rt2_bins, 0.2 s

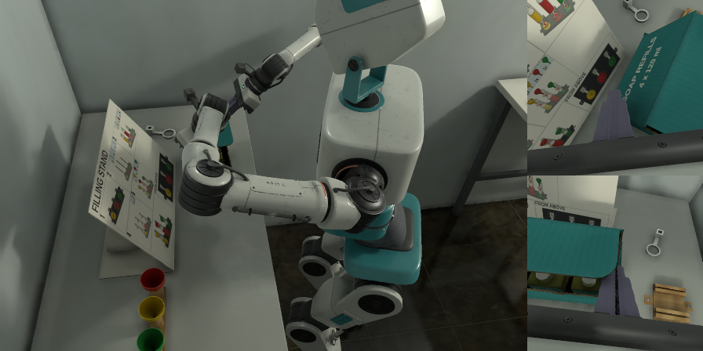R 495 -202 127, 67 29 -68, 39 -92 -1, 2. L 506 -5 164, 41 -26 -87, -53 -85 0, 0. Base. Camera 101 872 1041, 15 -68 -71, -98 -22 0

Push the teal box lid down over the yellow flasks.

0 128 128 128 128 128 128 254 137 109 128 131 132 99 255 128 128 128
